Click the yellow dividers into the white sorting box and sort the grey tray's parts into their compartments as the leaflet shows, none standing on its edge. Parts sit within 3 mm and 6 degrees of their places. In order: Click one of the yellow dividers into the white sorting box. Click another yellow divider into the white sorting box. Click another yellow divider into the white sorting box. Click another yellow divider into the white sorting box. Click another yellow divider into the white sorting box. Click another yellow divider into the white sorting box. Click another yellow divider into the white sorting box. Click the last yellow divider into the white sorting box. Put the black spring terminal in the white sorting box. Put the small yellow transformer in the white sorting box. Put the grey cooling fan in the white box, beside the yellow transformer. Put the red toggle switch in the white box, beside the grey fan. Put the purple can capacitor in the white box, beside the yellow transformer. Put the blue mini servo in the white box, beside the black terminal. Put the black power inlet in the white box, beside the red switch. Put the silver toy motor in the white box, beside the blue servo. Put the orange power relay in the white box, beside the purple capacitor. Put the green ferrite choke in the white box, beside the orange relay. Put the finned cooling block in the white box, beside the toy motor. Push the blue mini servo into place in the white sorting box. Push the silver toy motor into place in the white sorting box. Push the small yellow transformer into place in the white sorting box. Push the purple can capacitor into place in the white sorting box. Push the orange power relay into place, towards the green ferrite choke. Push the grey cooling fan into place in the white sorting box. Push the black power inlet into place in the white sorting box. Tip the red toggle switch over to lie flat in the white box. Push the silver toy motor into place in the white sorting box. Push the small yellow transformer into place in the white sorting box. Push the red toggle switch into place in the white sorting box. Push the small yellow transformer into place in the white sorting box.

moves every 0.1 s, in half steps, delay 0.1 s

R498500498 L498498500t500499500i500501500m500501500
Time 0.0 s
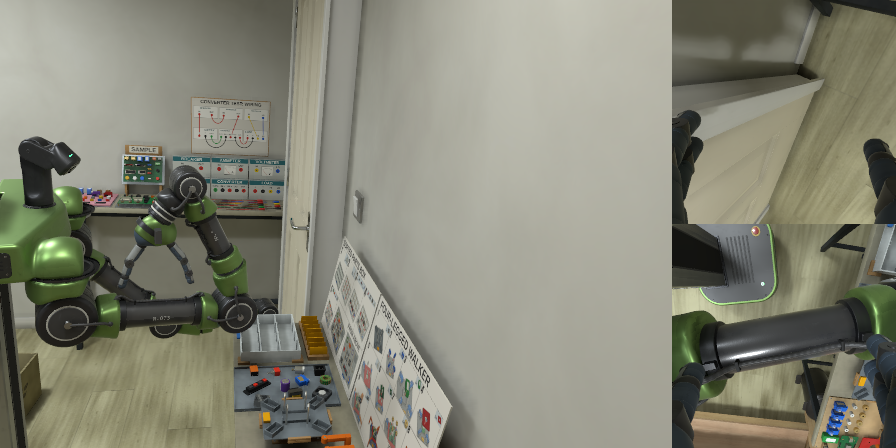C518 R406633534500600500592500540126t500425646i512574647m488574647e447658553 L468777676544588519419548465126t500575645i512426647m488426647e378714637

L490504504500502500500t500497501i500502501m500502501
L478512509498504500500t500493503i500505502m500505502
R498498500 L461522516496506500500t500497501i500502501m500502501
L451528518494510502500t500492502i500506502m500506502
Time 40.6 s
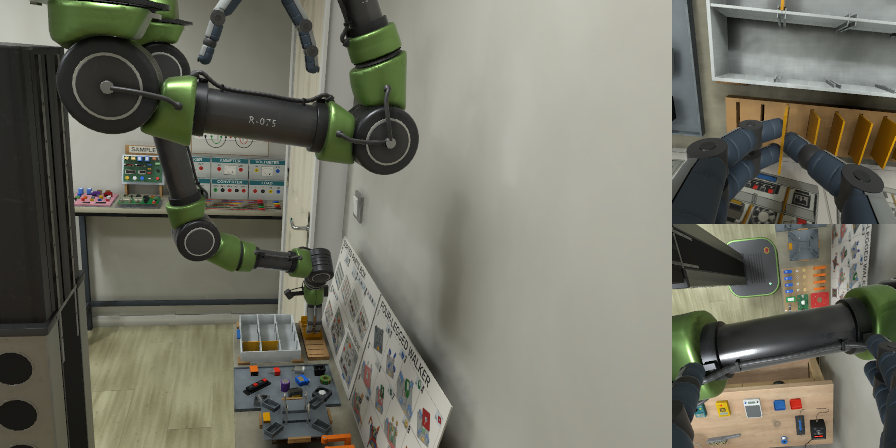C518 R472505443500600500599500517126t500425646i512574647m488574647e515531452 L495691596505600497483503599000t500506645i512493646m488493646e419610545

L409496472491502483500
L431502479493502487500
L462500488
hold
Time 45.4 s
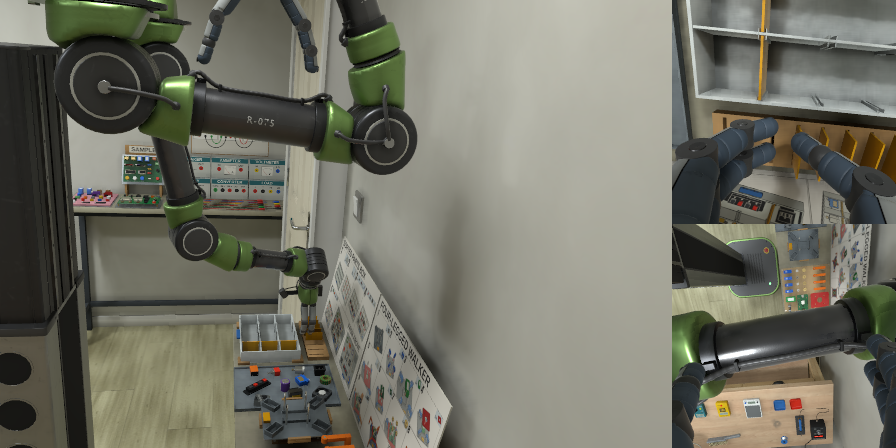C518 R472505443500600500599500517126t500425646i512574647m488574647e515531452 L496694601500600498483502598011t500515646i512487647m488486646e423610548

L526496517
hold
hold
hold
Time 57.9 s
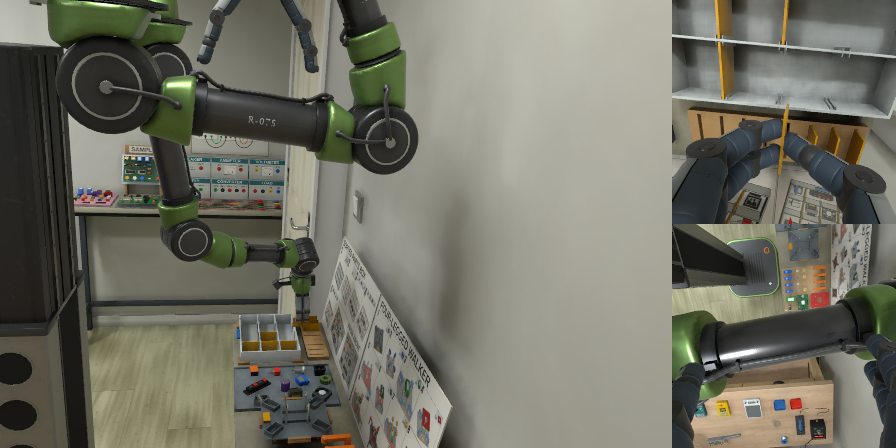C518 R471505443500600500599500517126t500425646i512574647m488574647e515531452 L485691608509600496483505598000t500506644i512493646m488493646e412611544

L462500488
L483500494
hold
hold
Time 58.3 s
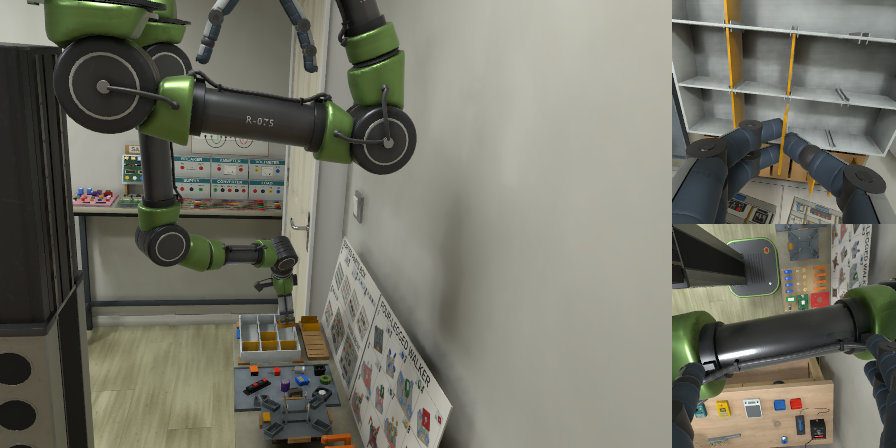C518 R472505443500600500599500517126t500425646i512574647m488574647e515531452 L479691606514599494484508598000t500506644i512493646m488493645e408612540

hold
hold
hold
hold
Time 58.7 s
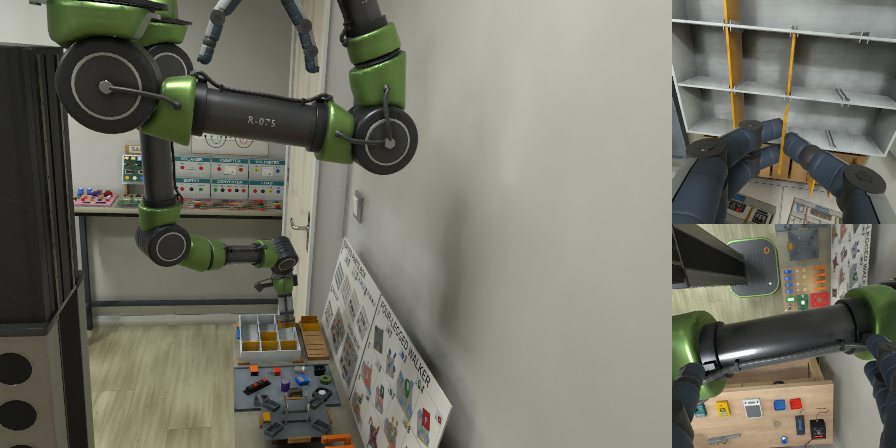C518 R472505443500600500599500517126t500425646i512574647m488574647e515531452 L479691606514599494484508598000t500506644i512493646m488493646e408612540

L496500499
hold
hold
Lt500481489i500519490
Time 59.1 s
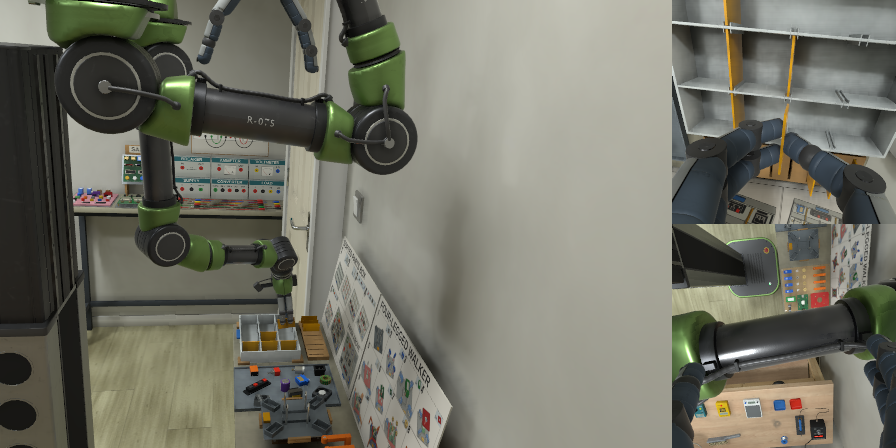C518 R472505443500600500599500517126t500425646i512574647m488574647e515531452 L479691605514599494484508598000t500506644i512493646m488493645e407612540

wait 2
L499500499499500501500
L501504499499498504500
L503508497499498507500
L501510499
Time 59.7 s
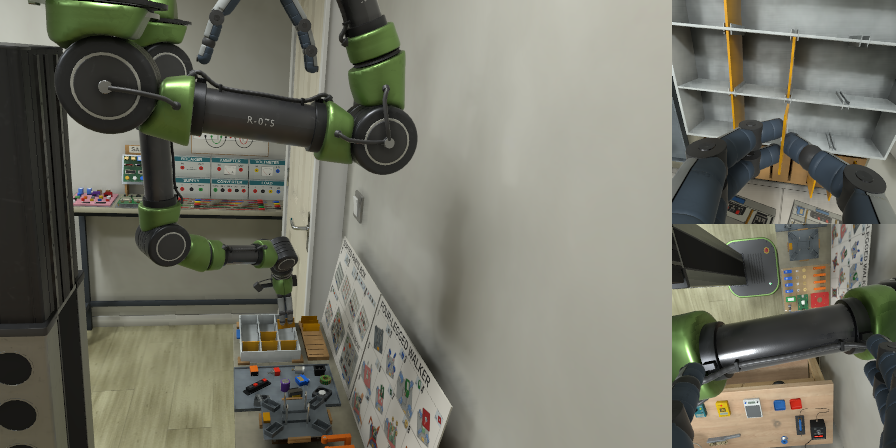C518 R472505443500600500599500517126t500425646i512574647m488574647e515531452 L479692605512599494483508598000t500506644i512493646m488493645e409611541

L499508499
L494506497
L494504497501500501500
L496504499500500506500
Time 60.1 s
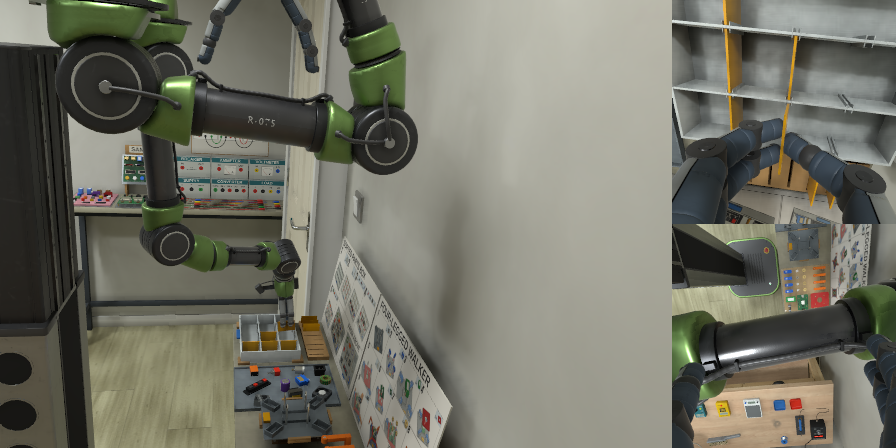C518 R472505443500600500599500517126t500425646i512574647m488574647e515531452 L479693605510599494483508598000t500506644i512493646m488493645e409611542

L500508500499500510500
L503510500497500511500
L503512500496500513500
L503510500497500511500
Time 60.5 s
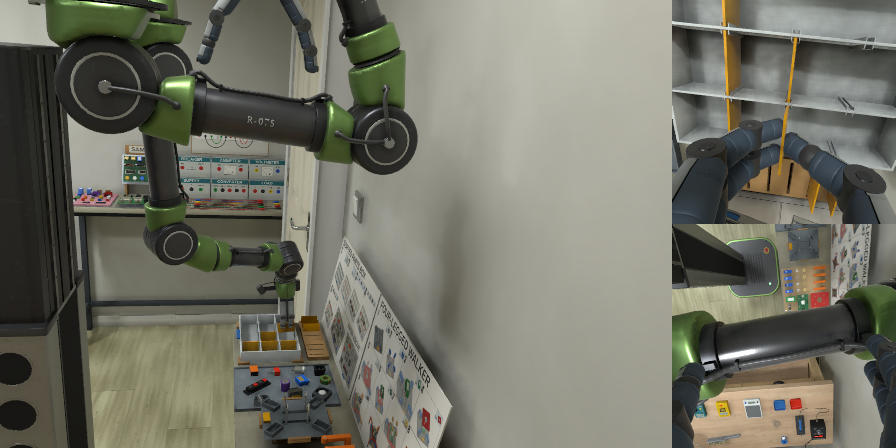C518 R472505443500600500599500517126t500425646i512574647m488574647e515531452 L479695605505600493482508598000t500506644i512493646m488493645e413611544

L503510500499500510500
L501506499500500508500
hold
hold
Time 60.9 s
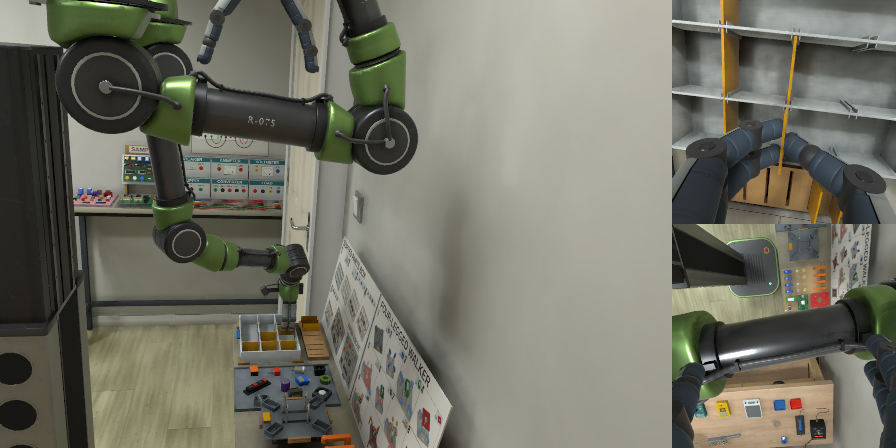C518 R472505443500600500599500517126t500425646i512574647m488574647e515531452 L480697605499600492482508598000t500506644i512493646m488493645e416611546

hold
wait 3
L500500500
hold
hold
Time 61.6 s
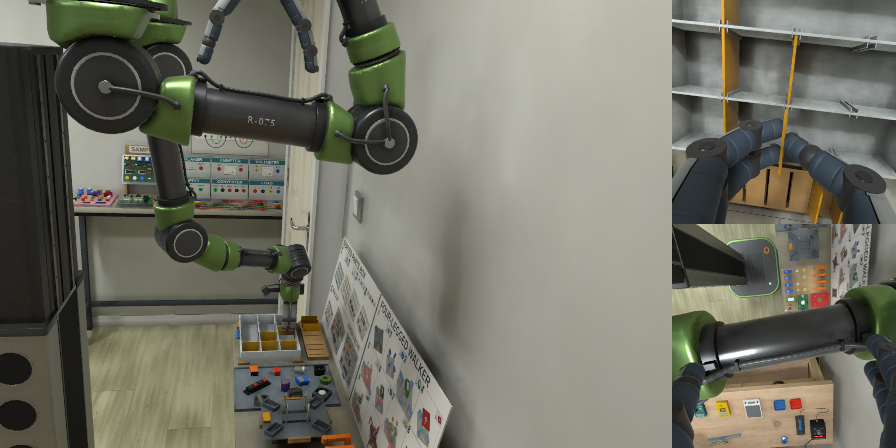C518 R472505443500600500599500517126t500425646i512574647m488574647e515531452 L480697605498600492482508598000t500506644i512493646m488493645e417611546

hold
L499508499
L499516499
L499524499
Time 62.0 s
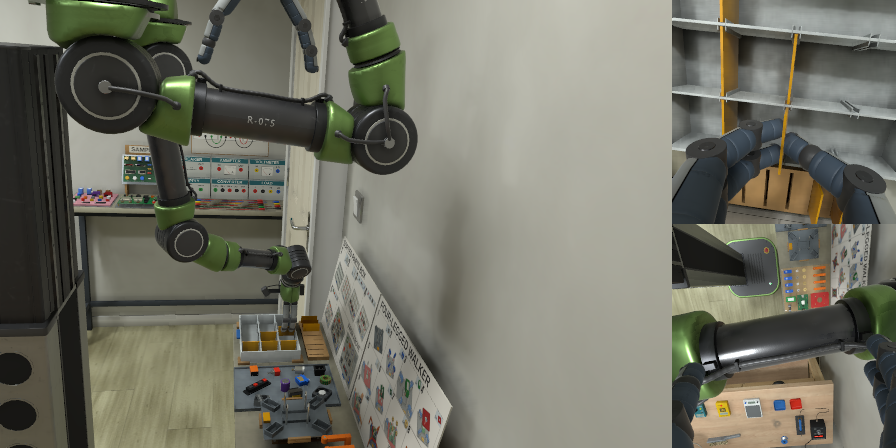C518 R472505443500600500599500517126t500425646i512574647m488574647e515531452 L480698605498600492482508598000t500506644i512493646m488493645e417611547

L499524499
L499522499
L499518499
L499514499t500482490m500519490
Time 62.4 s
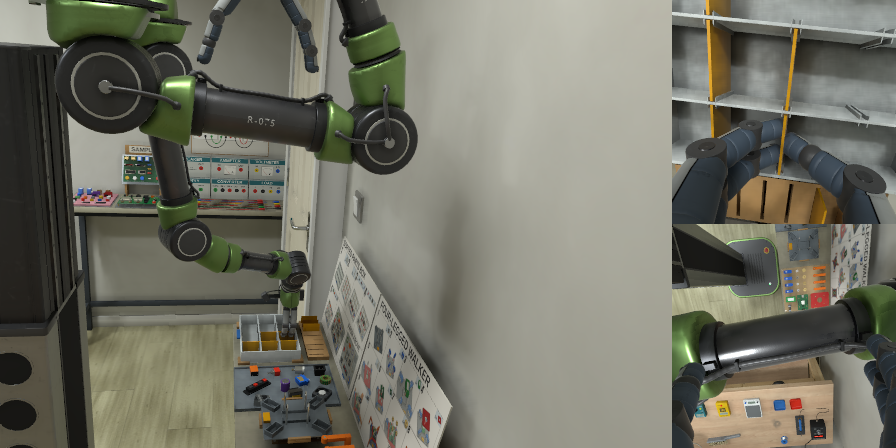C518 R471505443500600500599500517126t500425646i512574647m488574647e515531452 L480702605498600492482508598000t500506644i512493646m488493645e418610548

L499516499
hold
Lt500486493i500515493m500514494
L497506500t500495498i500505498m500505498
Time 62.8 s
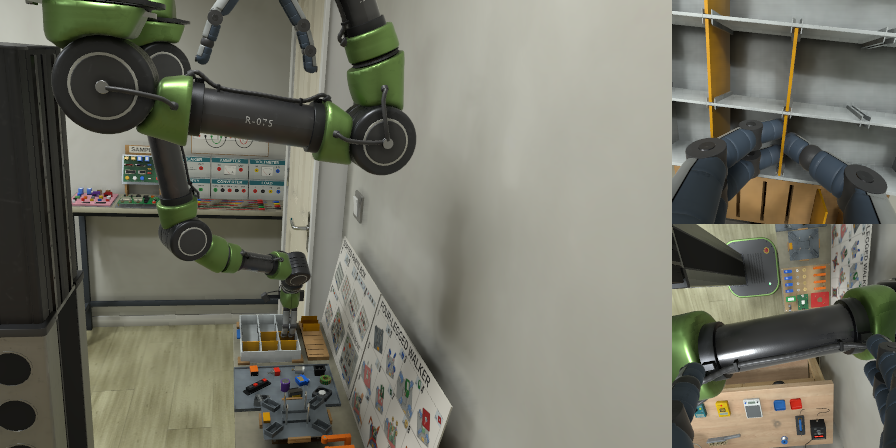C518 R471506442500600500599500517126t500425646i512574647m488574647e515531452 L480702605498600492482507598000t500506643i512493645m488493645e419610548

L497500500t500501500i500499500m500499500
L497498500t500502500i500498500m500498500
L499492499t500503500i500497500m500497500
L499476499
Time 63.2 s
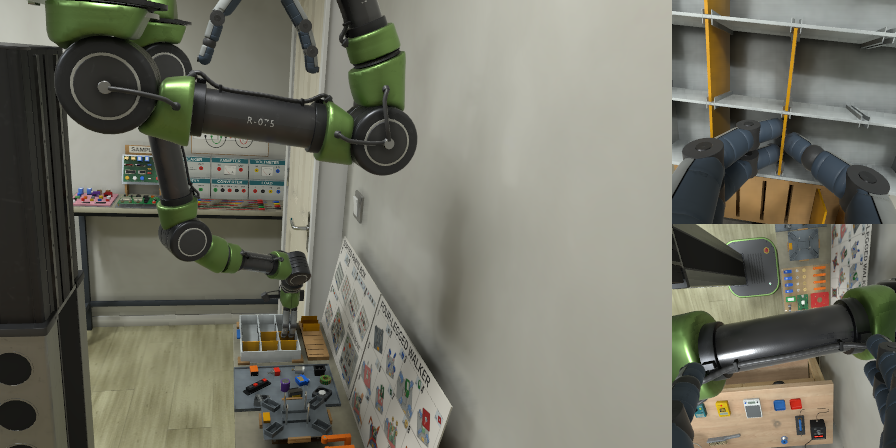C518 R472505443500600500599500517126t500425646i512574647m488574647e515531452 L480702605498600492482508598001t500509644i512491646m488490645e418610548

L503460503
L526458517504500499500t500502500i500498500m500499500
L553466535507500499500t500503501i500498501m500498501
L574478548510502499500t500504501i500498501m500498501
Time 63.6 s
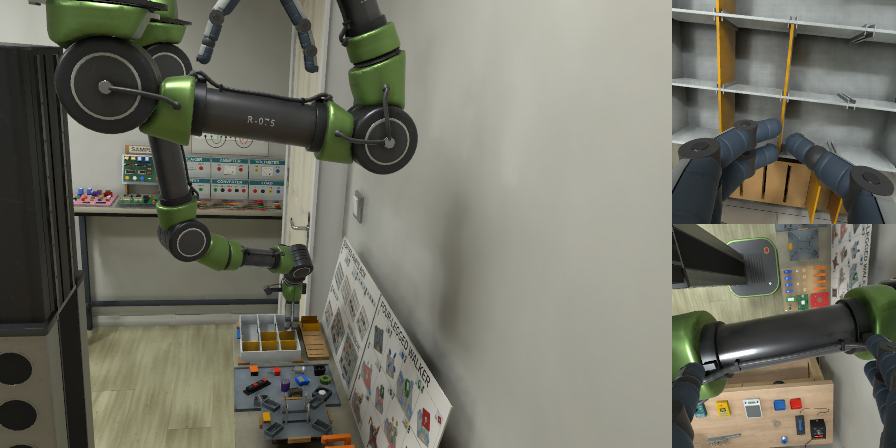C518 R471505443500600500599500517126t500425646i512574647m488574647e515531452 L484695608499600494482506598005t500511644i512489646m488489646e420610549

L580488553510502499500i500498501m500498501
L568494545508502497500t500502501
L550496532507502499500
L526496517
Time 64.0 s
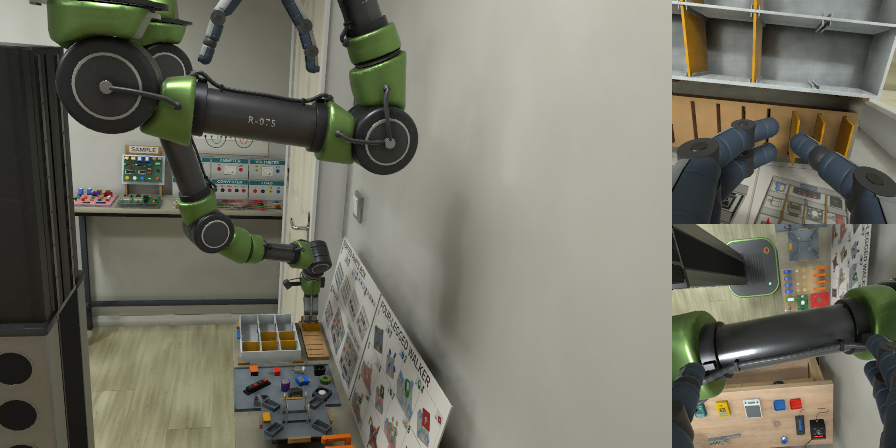C518 R472505443500600500599500517126t500425646i512574647m488574647e515531452 L497694617500600499483501599010t500514645i512487647m488487646e432606556

L509496506m500499500
hold
hold
hold
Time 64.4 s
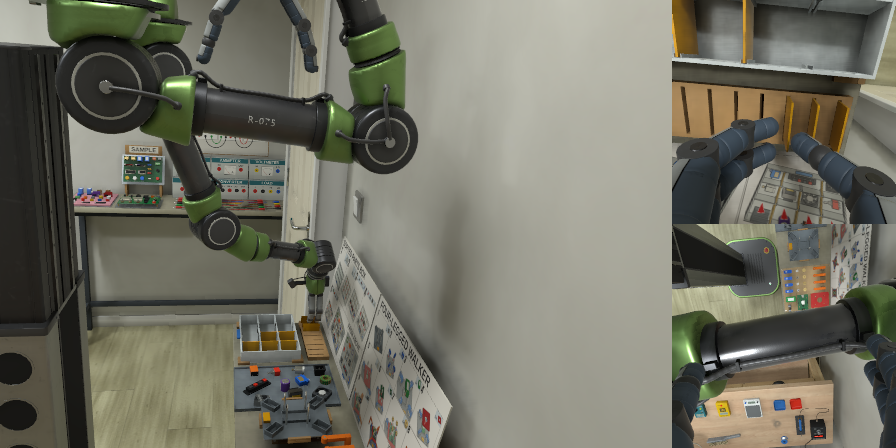C518 R471505443500600500599500517126t500425646i512574647m488574647e515531452 L498694618500600500483500599010t500514645i512487647m488487646e434606557

L497514500
L497528500
L496538501
L497534503500500497500
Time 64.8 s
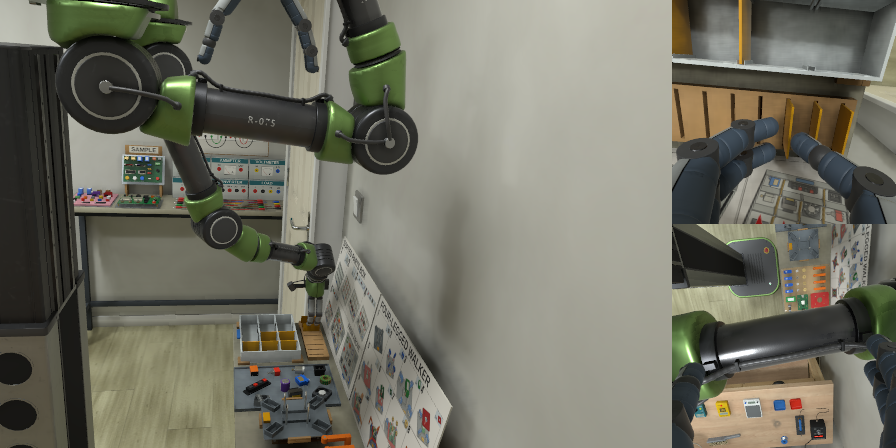C518 R472505443500600500599500517126t500425646i512574647m488574647e515531452 L498698618500600500483500599010t500514645i512487647m488487646e436605558

L496522501
hold
hold
Lt500496500i500504500m500504500
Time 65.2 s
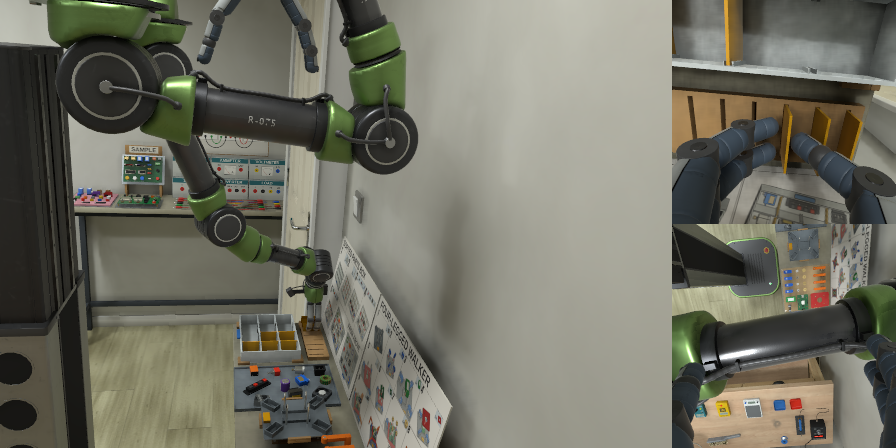C518 R472505443500600500599500517126t500425646i512574647m488574647e515531452 L498701619501600500483500599010t500514645i512487647m488487646e437604559

Lt500495500i500505500
Lt500495500i500505500m500505500
Lt500495500i500506500m500505500
Lt500495500i500505500m500505500
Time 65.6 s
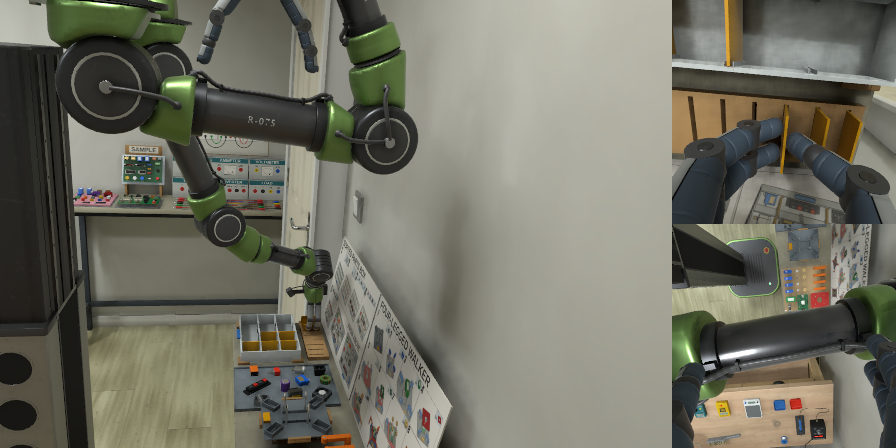C518 R472505443500600500599500517126t500425646i512574647m488574647e515531452 L498701619501600500483500599001t500509646i512492647m488491647e437604559

L499498499t500499500i500501500m500502500
Lt500491495i500508496m500506497
Lt500482490i500515492m500513493
Lt500476485i500520489m500518490
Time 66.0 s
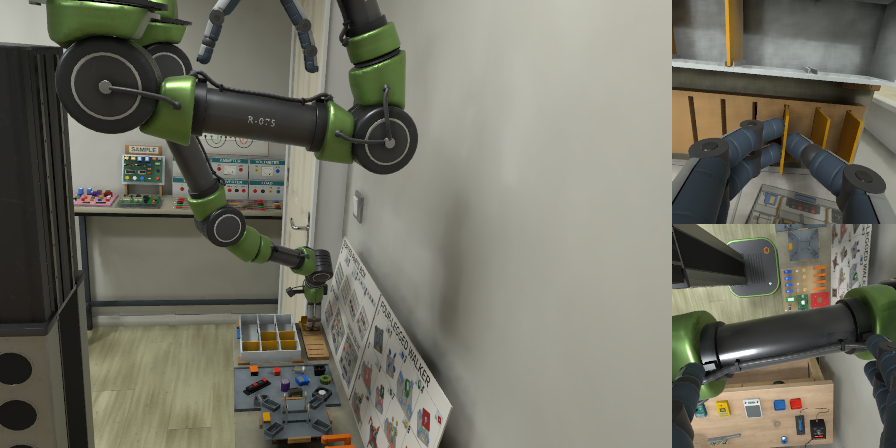C518 R472505443500600500599500517126t500425646i512574647m488574647e515531452 L498701618501600500483500599000t500507645i512493647m488493646e437604559

hold
Lt500478487
hold
hold
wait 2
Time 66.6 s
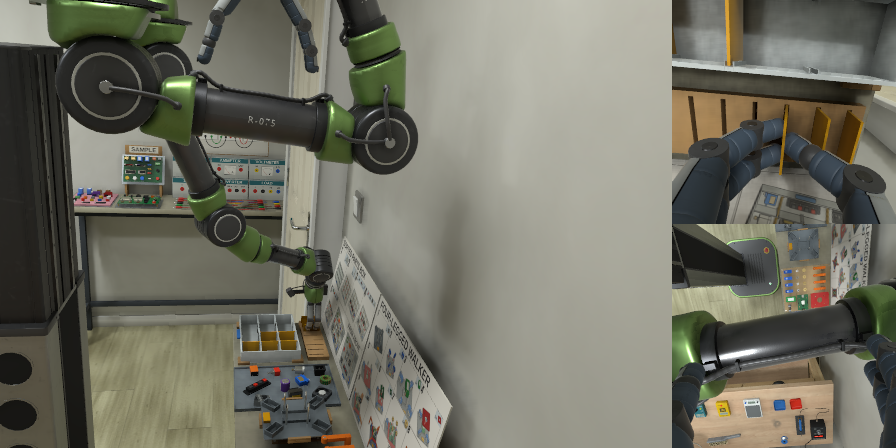C518 R472505443500600500599500517126t500425646i512574647m488574647e515531452 L498701618501600500483500599000t500506644i512493647m488493646e437604559

L499478499
L496460499
L483442497
L465438496
